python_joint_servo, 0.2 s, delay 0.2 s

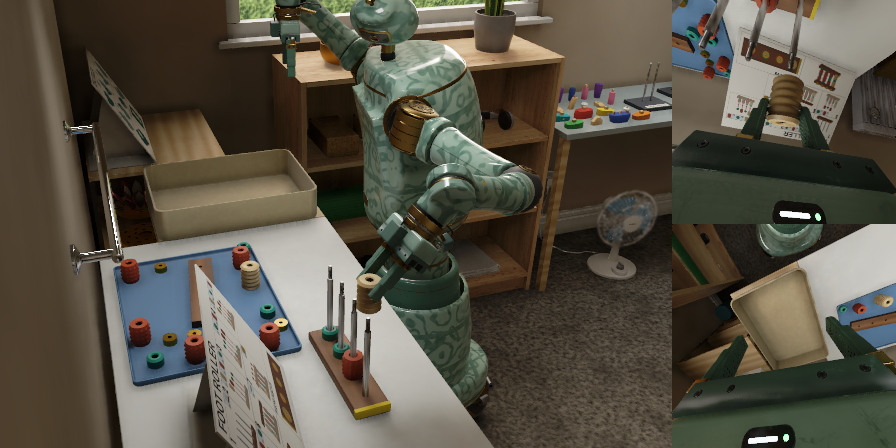R joints 143 31 -82 110 -93 129 -140, 351 -101 411, 1 0 -100, -1 100 0, 110. L joints 116 123 -81 89 123 -85 1, 297 732 262, 66 14 -74, -21 98 0, 42. Torso joints 233. Base. Camera 522 1743 933, -14 -87 -47, -99 16 1
right.servo_j([2.501, 0.535, -1.438, 1.914, -1.627, 2.248, -2.449])
right.gripper.move(0.110)
left.servo_j([2.031, 2.143, -1.411, 1.555, 2.142, -1.479, 0.021])
left.gripper.move(0.042)
torso.move(0.233)
base.move(0.000, 0.000, 0.000)

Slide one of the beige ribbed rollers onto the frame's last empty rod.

left.servo_j([2.034, 2.145, -1.434, 1.559, 2.130, -1.459, 0.013])
left.gripper.move(0.032)
